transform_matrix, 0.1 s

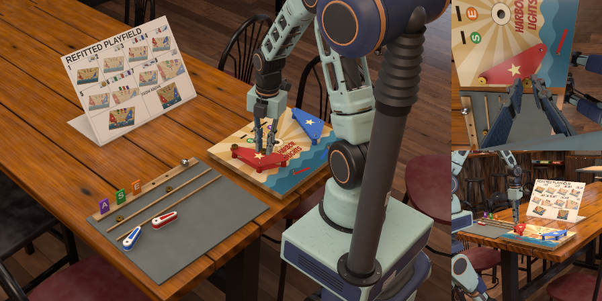R 416 -149 121, 0 0 -100, -96 -27 0, 20. Base. Camera -446 907 1154, 55 -57 -61, -72 -69 0
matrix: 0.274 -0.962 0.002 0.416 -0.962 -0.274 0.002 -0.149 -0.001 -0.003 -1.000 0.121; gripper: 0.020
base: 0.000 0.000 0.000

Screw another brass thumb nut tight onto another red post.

matrix: 0.413 -0.911 0.002 0.403 -0.911 -0.413 0.002 -0.172 -0.001 -0.003 -1.000 0.120; gripper: 0.014
